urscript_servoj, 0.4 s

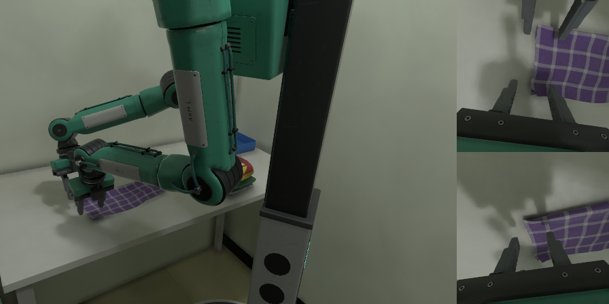R joints 34 -8 -43 39 34 -81 54, 535 35 46, -29 12 -95, -40 -92 0, 44. L joints -10 -10 -9 91 -3 -65 -18, 448 81 49, 29 -17 -94, -43 -90 3, 50. Torso joints 920. Base. Camera -182 719 603, 29 -88 -38, -93 -35 9
servoj([0.6006, -0.1411, -0.7502, 0.6827, 0.5926, -1.4207, 0.9439]) # right
rq_move(152) # right
servoj([-0.1673, -0.1707, -0.1657, 1.5920, -0.0599, -1.1291, -0.3139]) # left
rq_move(140) # left
set_torso([0.920])
set_base([0.000, 0.000, 0.0000])

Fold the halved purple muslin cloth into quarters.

servoj([0.6118, -0.1525, -0.7466, 0.6457, 0.5984, -1.4067, 0.9281]) # right
servoj([-0.1580, -0.1635, -0.1841, 1.5710, -0.0652, -1.1115, -0.2675]) # left
set_base([0.000, 0.000, 0.0001])
